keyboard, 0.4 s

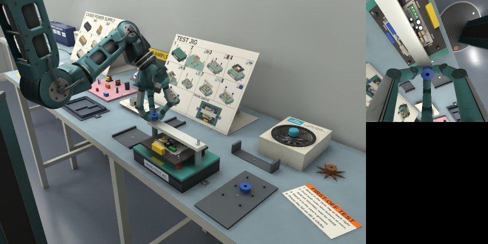R -91 430 870, 0 100 0, -97 0 26, 23, tips 0 -19 151, 18 10 152, -17 10 151. Base. Camera 567, 0 46 89, 100 1 0

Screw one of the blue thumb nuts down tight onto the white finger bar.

> d5 r2 w4 x15 thumb 0 -10 5 index 13 7 8 middle -12 5 7
